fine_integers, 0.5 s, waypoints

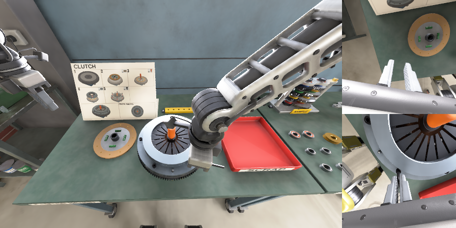R 268 -73 143, 0 0 -100, 97 -24 0, 5. L 419 420 233, -1 0 -100, -34 -94 1, 24. Base. Head 0 45. Camera 121 0 490, 71 0 -71, 0 -100 0
26834,-7294,14313,24750,19281,-22,536,41890,41981,23265,30875,-5485,-86,2370,0,0,0,12,7860

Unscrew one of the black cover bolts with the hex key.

27142,-7342,14013,21636,22791,-54,36,41918,41973,23257,30876,-5485,-95,2370,-4,5,-1,8,7859
